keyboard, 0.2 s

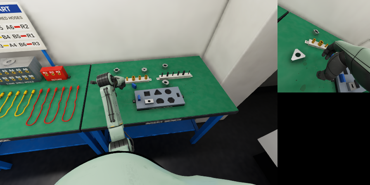R -148 689 583, 0 100 1, 31 -1 95, 63, tips 19 16 149, 31 100 150, 8 96 150, -14 48 79. Base. Camera 772, 0 77 63, 100 0 0

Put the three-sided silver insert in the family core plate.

> a42 f3 w10 e3 x1 index 0 -1 0
